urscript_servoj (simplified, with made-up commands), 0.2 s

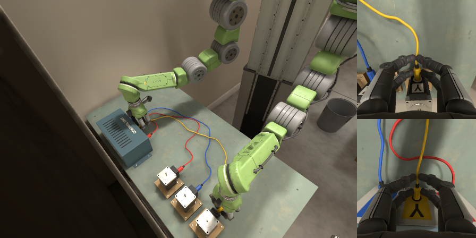R joints 27 -2 62 43 133 131 22, 500 -408 54, 0 0 -100, 12 99 0, 2, tips 19 -7 144, 18 11 146, -18 15 145, -18 -13 145. L joints -8 21 39 42 135 128 35, 610 119 54, 0 0 -100, 30 95 0, 0, tips 19 5 144, 18 -8 145, -18 -12 145, -18 16 145. Torso joints 751. Base. Camera 844 163 814, -48 -44 -76, -60 79 -8
right: servoj([0.4692, -0.0287, 1.0896, 0.7569, 2.3175, 2.2795, 0.3914])
right: rq_move(251)
right: set_thumb([0.019, -0.007, 0.144])
right: set_index([0.018, 0.011, 0.146])
right: set_middle([-0.018, 0.015, 0.145])
right: set_ring([-0.018, -0.013, 0.145])
left: servoj([-0.1449, 0.3715, 0.6809, 0.7317, 2.3534, 2.2261, 0.6179])
left: rq_move(255)
left: set_thumb([0.019, 0.005, 0.144])
left: set_index([0.018, -0.008, 0.145])
left: set_middle([-0.018, -0.012, 0.145])
left: set_ring([-0.018, 0.016, 0.145])
set_torso([0.751])
set_base([0.000, 0.000, 0.0000])

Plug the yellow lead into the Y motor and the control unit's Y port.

right: servoj([0.4718, -0.0408, 1.1220, 0.7551, 2.2962, 2.3108, 0.3681])
right: rq_move(133)
right: set_thumb([0.018, -0.041, 0.145])
right: set_index([0.018, 0.040, 0.145])
right: set_middle([-0.018, 0.040, 0.146])
right: set_ring([-0.018, -0.041, 0.146])
left: servoj([-0.1445, 0.3548, 0.7146, 0.7362, 2.3308, 2.2627, 0.5945])
left: rq_move(137)
left: set_thumb([0.019, 0.041, 0.145])
left: set_index([0.018, -0.040, 0.145])
left: set_middle([-0.018, -0.041, 0.146])
left: set_ring([-0.018, 0.040, 0.146])
set_base([0.000, 0.000, -0.0002])
